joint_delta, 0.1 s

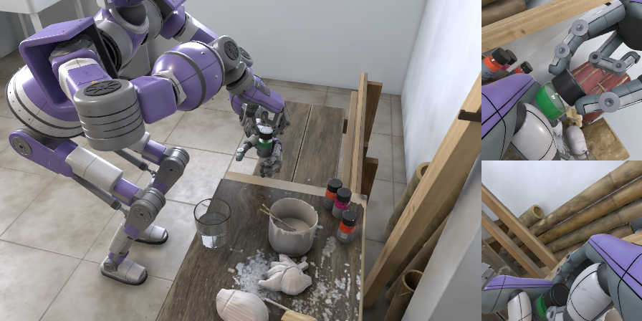R joints 146 51 -98 129 64 -71 69, 527 -103 386, 0 0 -100, 97 25 0, 26, tips 15 25 124, 24 66 125, 6 67 125, -10 43 56. L joints 87 28 -76 101 64 1 76, 509 -160 332, -26 -97 0, -97 26 0, 48, tips 15 -14 124, 21 -77 124, 4 -76 124, -12 -77 121. Torso joints 160. Camera 677 -895 942, -20 75 -63, 97 26 0

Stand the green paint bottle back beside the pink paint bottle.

R537497529480564479467485t502517496i499491498m500493498r500499501 L494499506500498496497501t500500500i500498501m500498501r500497501
